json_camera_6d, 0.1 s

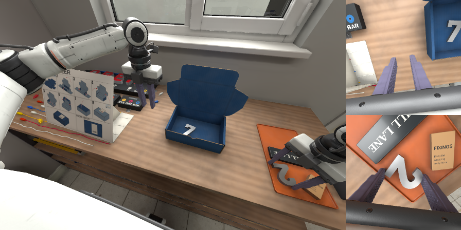R 417 220 450, 0 69 72, 36 67 -65, 84. L -105 -47 514, 0 70 71, 95 23 -22, 30. Base. Camera 1275, 0 -70 -71
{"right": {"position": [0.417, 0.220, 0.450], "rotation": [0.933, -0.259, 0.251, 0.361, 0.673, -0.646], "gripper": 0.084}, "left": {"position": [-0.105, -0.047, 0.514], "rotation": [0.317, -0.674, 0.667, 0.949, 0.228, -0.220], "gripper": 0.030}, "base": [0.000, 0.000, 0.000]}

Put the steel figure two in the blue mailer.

{"right": {"position": [0.418, 0.223, 0.451], "rotation": [0.933, -0.258, 0.252, 0.361, 0.667, -0.651], "gripper": 0.080}, "left": {"position": [-0.105, -0.047, 0.514], "rotation": [0.317, -0.674, 0.668, 0.949, 0.228, -0.220], "gripper": 0.030}, "base": [0.000, 0.000, 0.000]}
